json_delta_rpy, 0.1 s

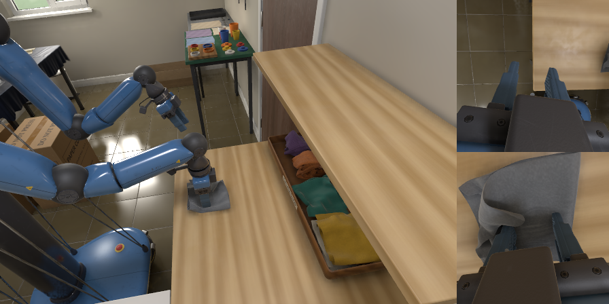R 595 -50 15, 0 0 -100, 0 -100 0, 53. L 545 227 136, 42 -7 -91, -18 -98 0, 39. Base. Camera 645 -606 668, 6 76 -65, 99 -14 -8

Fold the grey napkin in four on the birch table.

{"right": {"position": {"x": -0.2, "y": 2.5, "z": -0.8}, "grip": 0.67}}
